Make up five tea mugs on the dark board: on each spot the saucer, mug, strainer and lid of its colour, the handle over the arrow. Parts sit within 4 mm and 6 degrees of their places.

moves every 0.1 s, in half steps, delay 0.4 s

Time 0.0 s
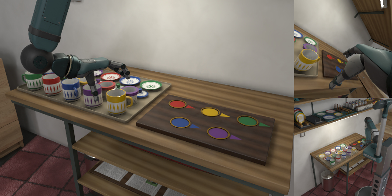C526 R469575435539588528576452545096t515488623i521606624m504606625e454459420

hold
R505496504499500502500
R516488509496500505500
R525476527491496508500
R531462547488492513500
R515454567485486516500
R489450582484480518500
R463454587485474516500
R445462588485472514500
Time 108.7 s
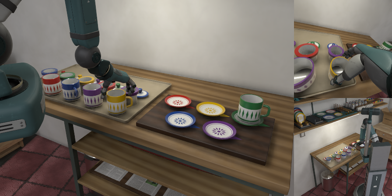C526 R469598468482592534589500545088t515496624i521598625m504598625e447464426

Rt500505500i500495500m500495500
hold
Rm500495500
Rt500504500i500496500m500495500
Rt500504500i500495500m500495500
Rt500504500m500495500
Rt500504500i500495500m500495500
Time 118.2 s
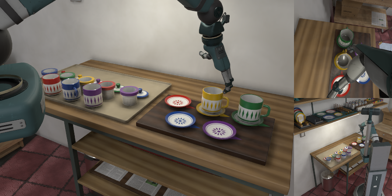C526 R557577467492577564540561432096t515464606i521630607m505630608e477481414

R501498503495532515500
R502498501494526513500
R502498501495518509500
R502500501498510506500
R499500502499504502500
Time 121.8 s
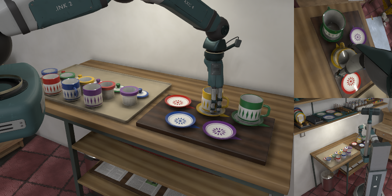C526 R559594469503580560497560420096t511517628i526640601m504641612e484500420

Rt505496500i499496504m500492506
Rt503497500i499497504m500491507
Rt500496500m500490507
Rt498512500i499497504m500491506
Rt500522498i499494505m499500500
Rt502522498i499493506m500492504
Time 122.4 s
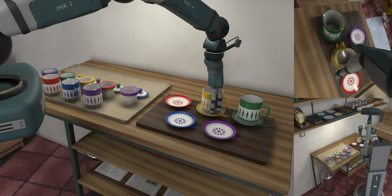C526 R559594469503580560497560420096t514515628i525637604m504638615e484500420

R500500500t503521497i499492507m499492504
Rt505521495i499491506m500492504
Ri499491506m500490505
Rt504520495i499491505
Rt500521494i499493505m501490505
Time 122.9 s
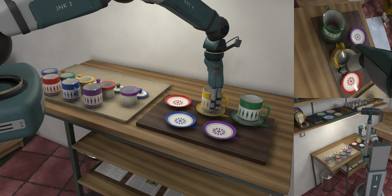C526 R559594469503580560497560420086t514530627i524629611m504632618e484500420

Rt497521493m502490505
R500502500i499494504
R500502500500498500500
R500502500500496500500
R500502500500492500500
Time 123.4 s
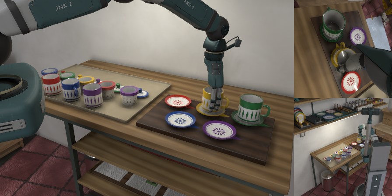C526 R559594469503580560497560420082t516532627i524628612m504631619e484500420

R498502499500488500500
R499502497501488498500
R499502497501490498500
hold
hold
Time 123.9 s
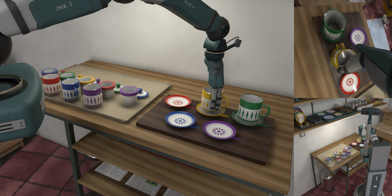C526 R558594469498580560502560420083t512530627i524627613m504630619e484501420

hold
hold
hold
hold
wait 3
R500502500500496500500
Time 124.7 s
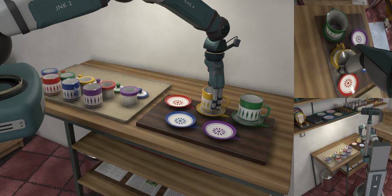C526 R558594468497580560505560420083t512530627i524627613m504630620e484500419

R502502501500494500500
hold
R500502500500498500500
R500502500500498500500
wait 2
R501502498t501512497i499497502m500498500
R501502496t501500500i500501500m500500501
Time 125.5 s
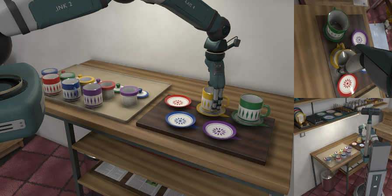C526 R558594468494580560507560420083t512530627i524627613m504630620e484501419

R502498494t500498500i500502498m500502498
R502492494t500497500i500504497m500504497
R501474496t501487498i499505495m500506493
R501456498t503466496i499510489m500506489
R500442500t503450491i498507492m500500492
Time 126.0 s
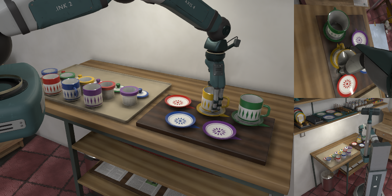C526 R558594468494580560507560420086t513528627i524627613m504631619e484500419

R500442500t502455489i498500497m500501493
R500458500t501465484i499495502m500496498
R500478500t502480486
R500492500t499490490m500496500
R500496500i500499501m500498501
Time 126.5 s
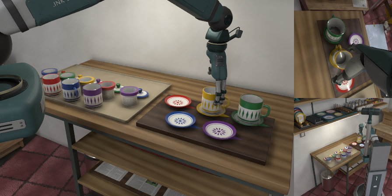C526 R558583467494580560507560420096t515483621i522636604m504635608e482494418

Rt499499498
Rt500500499
hold
hold
R493488502501498498500t500508508i500488510m500487510
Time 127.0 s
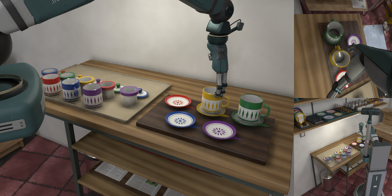C526 R558580467494580560507560420096t515464606i521630607m504631608e482493417

R484476503501494496500t500512510
R463472505504484493500i500487510m500487510
R443476507505474491500t500509506i500486509m500487508
R428482509505468489500t500506503i500487508m500488507
R422488509506466487500t500504502i500487506m500487505
R419492510505464485500t500504502i500487504m500488503
R419494510505462485500t500505503i500495502m500491501
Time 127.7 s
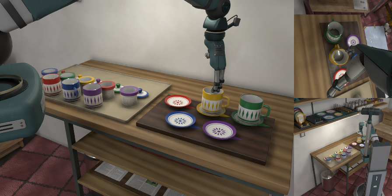C526 R553576468492579561516561423096t515474615i521617617m504618619e476482416

R419498512504462487500t500507504i500496500
R421500513504464487500t500508504i500498500
R422502514504464487500t500511504i500497500
R423502512503464484500t500503501i500498501m500498500
R423504512503464484500t500509502i500492501m500495500
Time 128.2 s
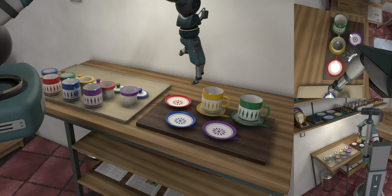C526 R532573471483577561547561436096t515482620i521602625m504600625e462466413

R424506514503464484500t500504501i500500499m499500500
R424506514503464484500t500511502i500496500m500498500
R424508514503464484500t500501500i500505499m500503500
R424508514503464484500
R426508515503464484500m500502500
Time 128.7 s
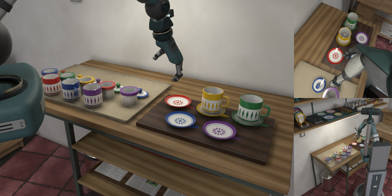C526 R511574474474579556573554458088t515493624i521594626m504596625e451458412

R425510512501464484500
R427512513503464484500
R426512515503464484500
R426512515503464484500
R427514513503464484500
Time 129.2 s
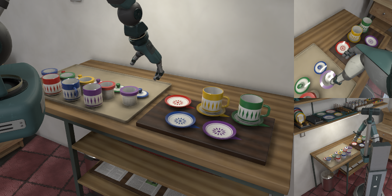C526 R490576476468582548591541490088t515496625i521598625m504598625e443454411

R427514513503464484500
R427514513503464484500
R427516513505466483500
R427518513505466483500
R429518513505464483500
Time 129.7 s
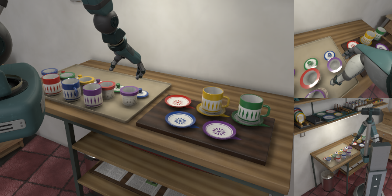C526 R473580479467586540594527519088t515495625i521598625m504598625e437452413

R431518512503466482500
R432520510505466485500
R439520508504472487500
R451516510504476489500
R469510507502486492500
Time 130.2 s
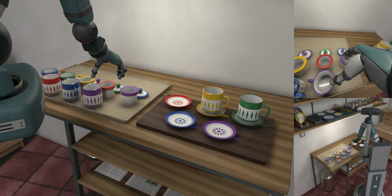C526 R455584481470590533586511549088t515495625i521598625m504598625e433454419

R482506503503494497500
hold
R496502501500498500500
hold
hold
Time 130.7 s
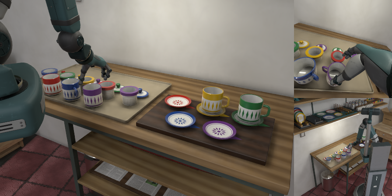C526 R443588483473592530575500566088t515495625i521598625m504598625e430457424

hold
R500512500
R500526500
R500540500
R500546500
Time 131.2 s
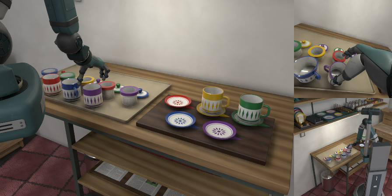C526 R443589483473592530574500567088t515495625i521598625m504598625e430457424

R501538498
R501522498
R501508498
hold
hold
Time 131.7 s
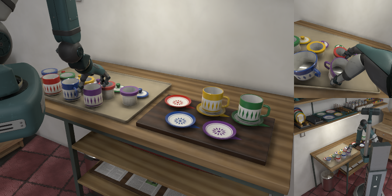C526 R443598483473592530574500567088t515495625i521598625m504598625e433464433

Rt500504500i500494500m500495500
hold
R500500500t500504500i500494500m500495500
Rt500504500i500494500m500495500
Rt500504500i500494500m500495500
Rt500504500i500494500m500495500
Rt500504500i500494500m500495500
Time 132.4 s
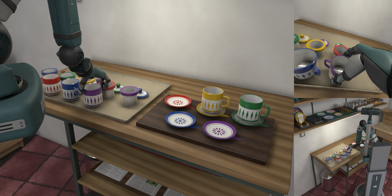C526 R443599483473592530574500567079t515499625i521593625m504594625e434465434

Rt500504500i500499500m500495500
Rt500499500m500495500
Rt500507500i500495500m500498500
Rt500516500i500489500m500496499
Rt501524499i499485499m500494499
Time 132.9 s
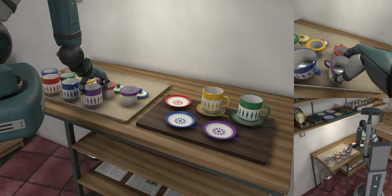C526 R443599483473592530574500567070t516503624i521587625m504587625e434465434

hold
Rt501523498i499485499m500492499
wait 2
R500486500
R503470499
R509446497500502500500
R521428492500506500500
